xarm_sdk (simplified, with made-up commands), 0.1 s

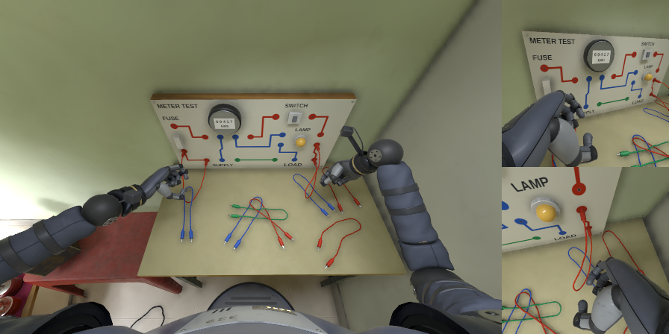R 484 -241 155, -21 64 -73, 72 -40 -56, 16, tips 17 25 107, 17 69 107, 6 44 74, -10 40 66, -22 39 59. L 450 203 192, 19 -67 -72, -97 0 -26, 16, tips 17 -25 106, 17 -69 108, 7 -43 74, -10 -40 66, -21 -39 60. Base. Head 0 52. Camera 126 0 694, 62 0 -78, 0 -100 0
right.set_servo_cartesian([484.1, -241.1, 155.3, -142.6, -22.3, 44.6])
right.set_gripper_position(144)
right.move_thumb(17.0, 25.0, 106.8)
right.move_index(17.2, 68.9, 107.3)
right.move_middle(6.0, 43.7, 73.9)
right.move_ring(-9.6, 40.0, 65.8)
right.move_little(-21.7, 39.0, 59.3)
left.set_servo_cartesian([450.3, 202.6, 191.7, -160.3, -40.3, -103.0])
left.set_gripper_position(144)
left.move_thumb(16.9, -24.9, 106.5)
left.move_index(17.3, -69.1, 108.0)
left.move_middle(6.6, -43.1, 73.7)
left.move_ring(-9.8, -39.9, 66.0)
left.move_little(-21.0, -38.8, 59.9)
base.move(0.0, 0.0, 0.0)
head.move(0.0, 51.6)

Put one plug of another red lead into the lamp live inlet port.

right.set_servo_cartesian([466.5, -233.9, 151.1, -142.9, -21.9, 54.2])
right.set_gripper_position(148)
right.move_thumb(17.0, 24.9, 106.8)
right.move_index(17.3, 68.8, 107.3)
right.move_middle(5.7, 43.8, 74.2)
right.move_ring(-9.6, 39.9, 65.8)
right.move_little(-21.6, 39.0, 59.4)
left.set_servo_cartesian([450.3, 202.7, 191.7, -160.3, -40.3, -103.0])
left.set_gripper_position(147)
left.move_index(16.9, -69.4, 108.1)
left.move_middle(6.6, -43.6, 73.2)
left.move_ring(-9.9, -39.9, 65.8)
left.move_little(-21.1, -38.9, 59.5)
base.move(0.1, 0.0, 0.0)
